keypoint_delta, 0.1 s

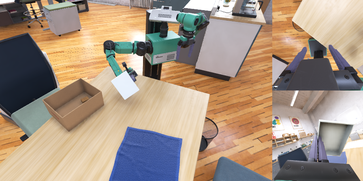R -23 555 709, 11 -42 -90, -83 46 -32, 2. L 309 532 932, 0 100 0, -94 0 -34, 80. Camera 1551, 0 67 75, 100 0 0

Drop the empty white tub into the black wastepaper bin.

R546505496516515496522509498 L500500500500500500500500500
